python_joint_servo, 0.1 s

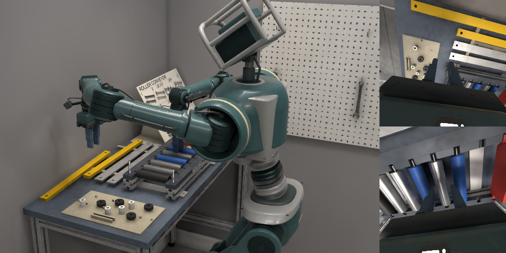R joints 79 48 -85 128 -98 91 80, 342 -155 897, 0 0 -100, -1 -100 0, 38. L joints 106 25 -106 77 -74 85 49, 539 127 986, 0 1 -100, -1 -100 -1, 26. Torso joints 364. Base. Camera -354 1345 1586, 37 -86 -34, -92 -40 1
right.servo_j([1.381, 0.842, -1.490, 2.238, -1.710, 1.596, 1.395])
right.gripper.move(0.038)
left.servo_j([1.855, 0.433, -1.845, 1.348, -1.291, 1.487, 0.858])
left.gripper.move(0.026)
torso.move(0.364)
base.move(0.000, 0.000, 0.000)

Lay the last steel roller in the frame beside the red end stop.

right.servo_j([1.442, 0.943, -1.421, 2.266, -1.601, 1.650, 1.322])
left.servo_j([1.856, 0.432, -1.845, 1.347, -1.291, 1.488, 0.859])
